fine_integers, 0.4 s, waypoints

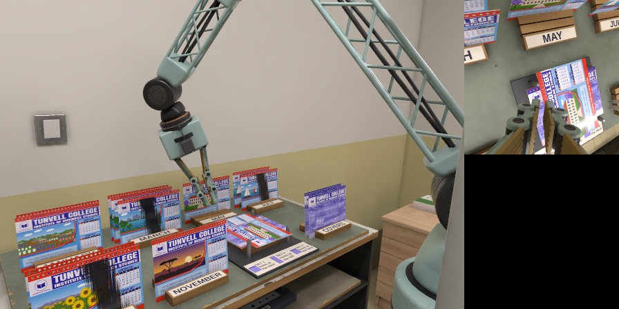R 649 171 172, -10 -38 -92, -38 -84 39, 8. Camera -147 731 498, 76 -62 -20, -63 -78 2
64870,17137,17176,26807,-5620,-284,802

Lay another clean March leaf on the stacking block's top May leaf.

71499,21762,19622,26051,-11695,-512,901
